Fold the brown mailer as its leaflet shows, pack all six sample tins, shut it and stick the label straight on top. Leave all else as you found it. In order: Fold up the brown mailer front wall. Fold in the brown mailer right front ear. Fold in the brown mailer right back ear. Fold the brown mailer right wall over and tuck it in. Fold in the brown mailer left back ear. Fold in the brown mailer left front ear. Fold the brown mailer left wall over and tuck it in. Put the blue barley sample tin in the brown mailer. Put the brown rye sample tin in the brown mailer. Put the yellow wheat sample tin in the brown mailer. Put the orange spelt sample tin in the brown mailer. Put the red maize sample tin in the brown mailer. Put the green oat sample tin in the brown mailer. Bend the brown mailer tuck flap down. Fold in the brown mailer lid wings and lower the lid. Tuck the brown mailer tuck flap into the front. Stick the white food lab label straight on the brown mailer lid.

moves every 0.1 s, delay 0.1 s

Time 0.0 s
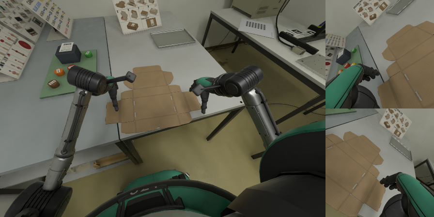C556 R540598329500600501475499597096t515488623i521606624m504606625r487607622l472604602e592593249 L451601332499600500526501403096t515512623i521394624m504394625r487393622l472396602e429597242 E485550

hold
B499497501
B495490503
B490480505
B485471508
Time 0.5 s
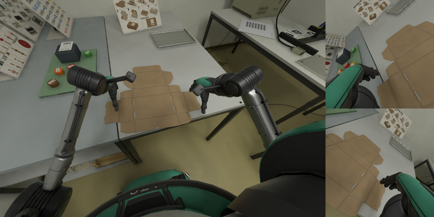C556 R540598329501600501475500597096t515488623i521606624m504606625r487607622l472604602e593593249 L452602332500600500526500403096t515512623i521394624m504394625r487393622l472396602e429597242 E485550

B482464510
B481461511
B482461510
B483464510
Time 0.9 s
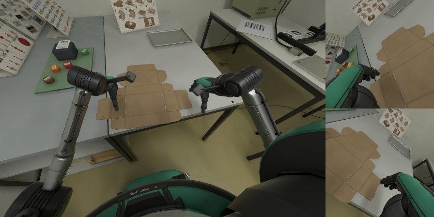C556 R539598329500600501475499597096t515488623i521606624m504606625r487607622l472604602e590593250 L451601332499600500526501403096t515512623i521394624m504394625r487393622l472396602e426597243 E485549

B485470508
B489479506
B495489503
hold
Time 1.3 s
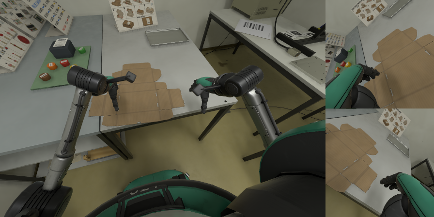C556 R539598329500600501475499597096t515488623i521606624m504606625r487607622l472604602e591593250 L451601332499600500526501403096t515512623i521394624m504394625r487393622l472396602e427597242 E485549

hold
hold
hold
hold
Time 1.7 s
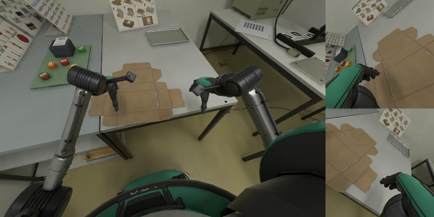C556 R540598329501600501475499597096t515488623i521606624m504606625r487607622l472604602e593593249 L451602332499600500526500403096t515512623i521394624m504394625r487393622l472396602e429597241 E485550

hold
hold
hold
R500503500 L500503500e502504500
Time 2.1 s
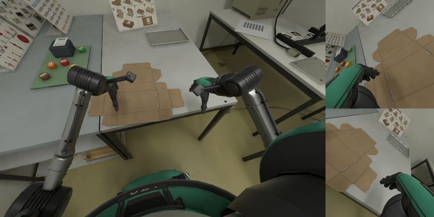C556 R540598329500600501475499597096t515488623i521606624m504606625r487607622l472604602e593593249 L451601332499600500526501403096t515512623i521394624m504394625r487393622l472396602e429597241 E485550

R500511500499500500500e501509501 L500510500e505512500
R500523501498500500500e501517501 L500520500499500500500e507522500
R500534501497500499500e501522499 L500526500e508528500
R500541501496500499500e500524498 L500529501e507530499
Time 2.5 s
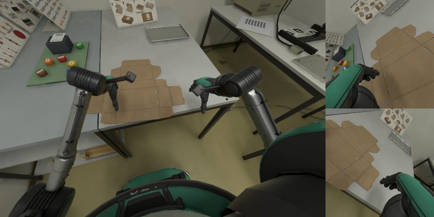C557 R540599327501600499475501597096t515488623i521606624m504606625r487607622l472604602e593591248 L452602330499600499526500403096t515512623i521394624m504394625r487393622l472396602e431597239 E485549

R500539500496500499500e500524499 L500526500e506528500
R500533500497500499500e500523501 L500521500e504527502
R500531500497500499500e500523502 L500519499e504526503
R500532500497500499500e500523501 L500519500e505527503
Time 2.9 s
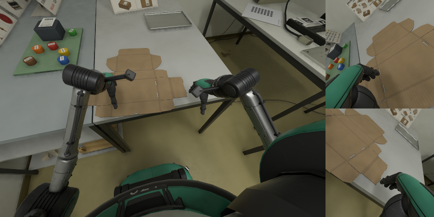C560 R542604322502600494475507597096t515488623i521606624m504606625r487607622l472604602e594590242 L453602326499600499526500403096t515512623i521394624m504394625r487393622l472396602e435598235 E485550

R500534500497500499500e500523501 L500519500e506527504
R500530499497500499500e500524502 L500516500e506527506
R500520499e500522505 L500509500501500500500e507524508
R500508500499500500500 L500501500e506513506
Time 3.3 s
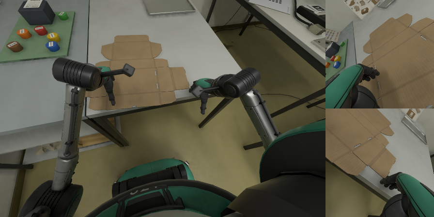C563 R543606317504599489475512596096t515488623i521606624m504606625r487607622l472604602e596588238 L455598320499600499525500403096t515512623i521394624m504394625r487393622l472396602e438597231 E485550

L500497500e504502502
hold
hold
hold
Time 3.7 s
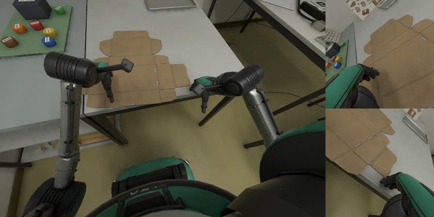C563 R543605316504599489475512596096t515488623i521606624m504606625r487607622l472604602e596589238 L455595320499600501525501403096t515512623i521394624m504394625r487393622l472396602e440599232 E485549

E504496
E520479
E543456
E559440
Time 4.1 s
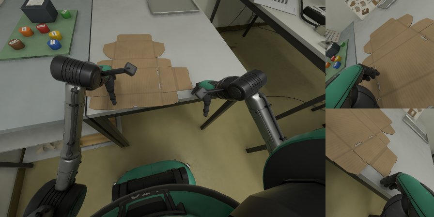C561 R547606314503599488479512597096t515488623i521606624m504606625r487607622l472604602e596589233 L458596321499600500522501402096t515512623i521394624m504394625r487393622l472396602e440599233 E488547

E554444
hold
hold
hold
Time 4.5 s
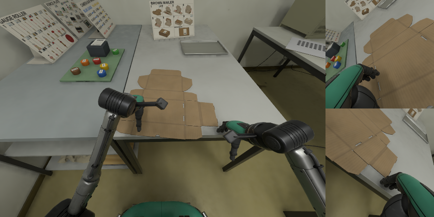C549 R562609300501599488499512599096t515488623i521606624m504606625r487607622l472604602e595593211 L477600324499600501502501400096t515512623i521394624m504394625r487393622l472396602e442603242 E499535

hold
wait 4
Li498500500m500512501r500507501l500501501
Li496500500m500543488r500533498l502518507
Li495500500m502559464r502562474l505549500
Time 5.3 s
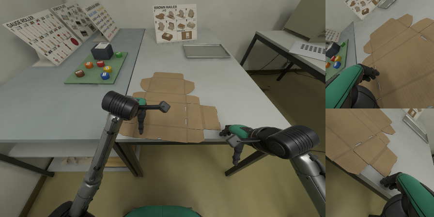C549 R563609299501599488500512599096t515488623i521606624m504606625r487607622l472604602e594593210 L478600324499600500501500400096t515512623i520394624m504400626r487397622l472397603e442603242 E500534

Li496500500m502546454r502556453l507563474
Lm502522464r503533451l505545455
Lr502508471l503518458
Lm500502493
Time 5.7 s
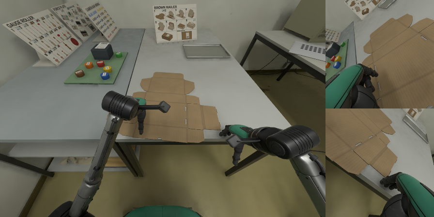C549 R563609299501599488500512599096t515488623i521606624m504606625r487607622l472604602e594593210 L478600324499600500501501400072t515512623i516395624m506456580r490460575l478462573e442603242 E500534

Lm500500495l501500496
R500495509500499500500t500505501i500495501m500495500r500495500l500497502 L493497507500502500500t500495501i500510501r500499496l501499497e490497509
R500486528500496500500t500510501i500490501m500489500r500489500l500492504 L479492522498507500500t500490501i500515501e470489526
R499478544500494500500t500511501i500488501m500488500r500488500l500491504 L466487535497512501500t500489501i500516501e461481535
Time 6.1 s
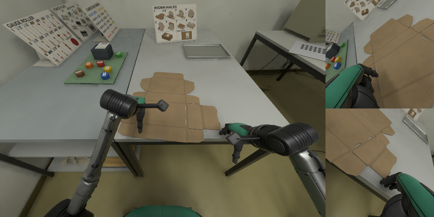C548 R563608302501599488499512599096t515490624i521603625m504604625r488604622l472603603e594593212 L476599326499600500498500400066t515510624i515401625m506456574r490460568l479461561e441603244 E500534

R499475551501493500500t500513500i500488500m500488500r500488500l501492504 L460484540497513500500t500487500i500513500e469479534
R499475550501493500500t500512500i500489500m500488500r500488500l501494503 L460484539497513500500t500488500i500514500
R500475548501493500500t500512500i500489500m500488500r500488500l500491503 L461484538497513500500t500487500i500513500
R500475549501494500500t500514500i500489500m500488500r500488500l500489502 L462483538498513500500t500487500i500505500
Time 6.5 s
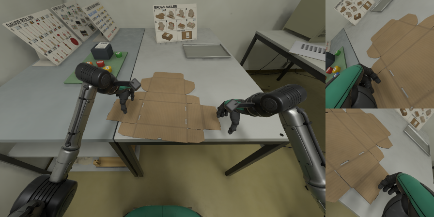C549 R563598322502599488489512599067t515506624i521587626m504588625r488588622l473593608e596592236 L460593342498600495480495402041t515494624i515419625m506456574r490460567l479460560e428594258 E500534

R499476550501494501500t500512500i500489500m500488500r500489500l500488501 L462485538498513500500t500488500i500504500
R499483550501493501500t500509500i500496500m500498500r500495500l500495499 L463491539498512500500i500509499m500500499r500500499
R500495550501493500500t500498500i500499500m500499500r500499500l499501499 L465503539498511500500t500502500i500501500m501500500
R501513543502495500500t500501500i500498500m500498500r500498500l499505499 L474519534499509500500t500499500i499500500
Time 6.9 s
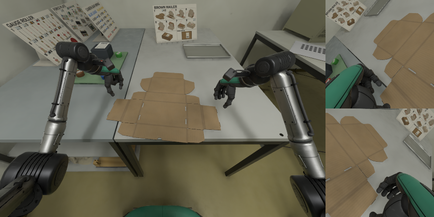C549 R563589343502599488479512597043t515519624i521577626m504578625r488577622l473579610e593585257 L445588358496600491462491408024t515482624i516428625m506456574r490460566l479460559e423583270 E500534

R501534530t501512498i500491499m500494499l500498499 L486537525500505500500t501489498i501509498m500500499r500500499l500500499
R501546517t500501500i500498500m500498500r500498500l500501499 L496546515t500499500i500499500m500500501r499500500l500501500
R500544507501500500500t500508499i500495499m500497499r500499500l500496499 L501544507501500501500t500495500i500504500m499500500
R500531502t499495500i500503500m500500501l500497500 L501532502t499504501i499494501m500500501
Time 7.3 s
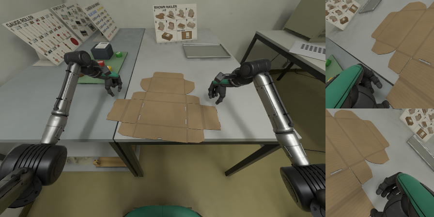C549 R564603355502599489476511597035t515523624i521572625m504574625r488575622l472581609e589584262 L439603368496599490456489411019t516478624i516430624m506457574r490460566l479461559e422579274 E500534

R500517499t500497500 L501516500
Lr501500500
hold
hold
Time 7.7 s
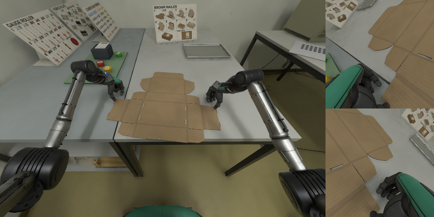C549 R564609355503599490476510597039t515520624i521574625m504574626r488575622l472577609e588586260 L439609368495599491456490411023t515480624i515426625m506457574r490460566l479461559e423582272 E500534

Rm500500499
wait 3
R500504501 L500504500
R500509502 L500509501499500500500
R499511501 L500511501
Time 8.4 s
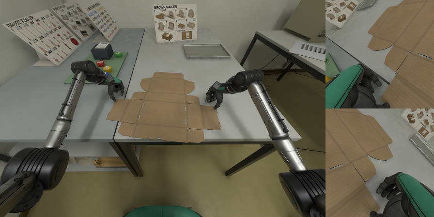C549 R564609355503599490476510597039t515520624i521574625m504574625r488575622l472577609e588586260 L439610368495599491456490411024t515480624i515426625m506457574r491460566l479461559e423582272 E500534

R500508500 L500508501
R500504500
Li500498501
Li500498501
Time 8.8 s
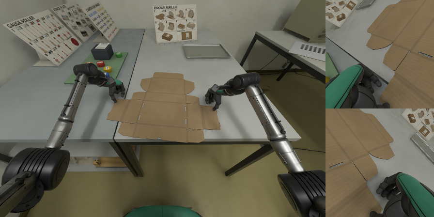C548 R563612356502600491476510597039t515520624i521574625m504574625r488575622l472577609e588587260 L439612369496599491456490411023t515480624i515427625m506457574r491460566l479461559e424582272 E500534

Ri500501501
R500503498 L499505498i500497501
R500502493 L498504491
R499502487 L498503482i500497501
R499502480 L498503473i500499500
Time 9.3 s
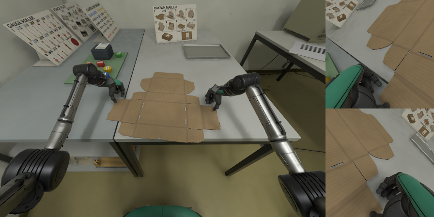C548 R563612355502600491476509597040t515520624i521575626m504574625r488575622l472577609e588587259 L439612368496600492456491411025t515480624i515424626m506457574r491460566l479461559e423583271 E500534

R499502475498498500500 L497504467499499500500i500501500
R499503473498497500500 L497504465498498500500i501503500
R499503473i501498500 L498504465498497500500i501504500
R499504472499498499500 L498504465i501505500
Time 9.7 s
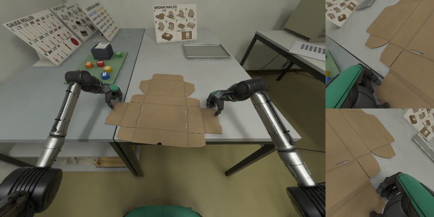C549 R563612346502600491474509596040t515520624i521576626m504574625r488575622l472577609e591589252 L438612356496600492457491410026t515481624i514421626m506457574r491460566l479461559e419589261 E500534

R499504472499497499500i501497500 L498505465498498501500i501505500
R499504473498497500500 L498505465497498501500i501505500
R500504475498498500500 L498505466497498500500i501505499
R499504479498498500500i500497499 L498505472i501505499
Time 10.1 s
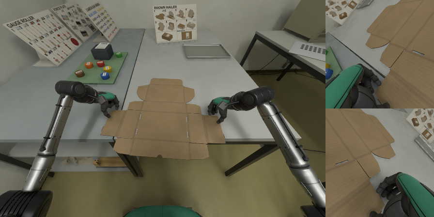C548 R562612335503600492471509595040t515520624i522575626m504574625r488575622l472577609e595591243 L438612342496600492461491408025t515481624i515423626m506457574r491460566l479461559e416594249 E500534

R499504484 L499505478i501505499e499506482
R500504490i499497499 L499504487
Ri499498500 L500504494498500501500
hold
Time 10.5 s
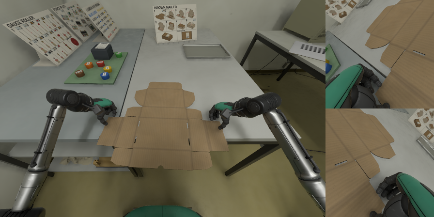C549 R562612329503600491470509595039t515520624i521574625m504574625r488575622l472577609e597591237 L438612334497600492462491408024t515481624i515427625m506457574r491460566l479461559e415597241 E500534

Ri500499501m500501501
R501502500 L500501498t500503500i500499501
R501494501 L503489496499503500500t500509500i500492501
R502486502500498500500 L509477494500506500500t500514500i500484501
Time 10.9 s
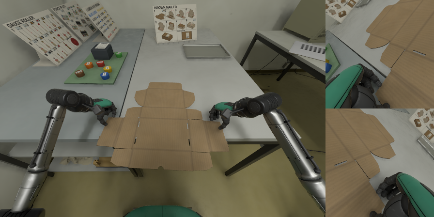C549 R562612329503600491469510595039t515520624i521573626m504574625r488575622l472577609e597591237 L438612333496600491462490408025t515482625i515426625m506457574r491460566l479461559e415597241 E500534

R503480507503495502500i500501500 L517475491502512500500t500517500i500479500
R504483511504493503500 L523484487502516500500t500518500i500481500
R505489514505491504500 L526492485503518500500
R505495515505490505500e498500504 L526496485503519500500
